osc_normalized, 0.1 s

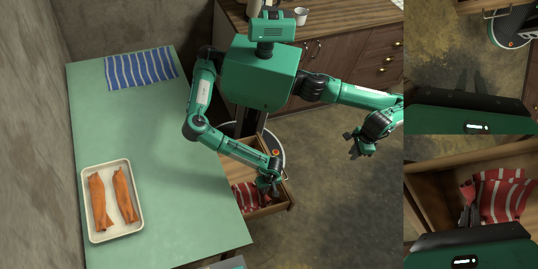R 480 179 725, 1 -1 -100, 61 -80 1, 4. L 358 471 1012, 0 -5 -100, -95 -30 1, 18. Base. Camera 1277 115 2139, -57 -18 -80, -33 94 2

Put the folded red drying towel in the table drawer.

[0.000, 0.000, 0.000, 0.000, 0.000, 0.000, 0.90, 0.000, 0.000, 0.000, 0.000, 0.000, 0.000, 0.67, 0.000, 0.000, 0.000]
